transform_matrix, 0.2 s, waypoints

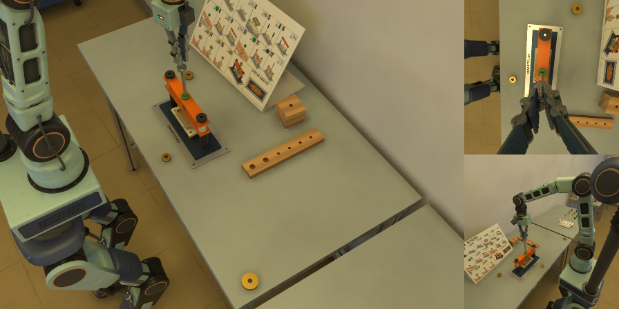R 431 97 305, -1 -1 -100, 94 33 -1, 9. Base. Camera 70 -792 1168, 29 51 -81, 86 -51 -1
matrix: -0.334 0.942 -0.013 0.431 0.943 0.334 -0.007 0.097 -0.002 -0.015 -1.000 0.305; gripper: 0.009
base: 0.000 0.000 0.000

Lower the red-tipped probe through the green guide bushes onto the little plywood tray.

matrix: -0.334 0.942 -0.013 0.430 0.943 0.334 -0.007 0.098 -0.003 -0.014 -1.000 0.285; gripper: 0.000
